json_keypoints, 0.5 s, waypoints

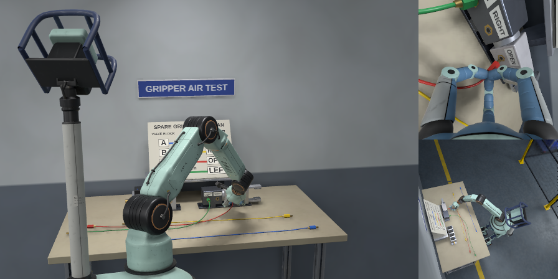R 497 -422 52, 74 -2 -67, 32 -87 38, 1, tips 0 -9 132, 5 3 130, -8 6 133. Base. Camera -1301 69 804, 95 -20 -24, -21 -98 0
{"arm": {"points": [408.3, -419.1, 131.9, 494.1, -412.5, 47.6, 500.8, -431.0, 55.7], "thumb": [0.0, -9.1, 132.5], "index": [5.4, 3.5, 130.4], "middle": [-8.4, 6.2, 132.5]}, "base": [0.0, 0.0, 0.000]}

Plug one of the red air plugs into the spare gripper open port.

{"arm": {"points": [420.1, -419.5, 131.4, 506.0, -413.5, 47.3, 512.4, -430.8, 54.9], "thumb": [0.0, -5.3, 130.2], "index": [3.4, 2.3, 129.2], "middle": [-3.4, 2.0, 128.4]}, "base": [-0.1, 0.0, 0.000]}
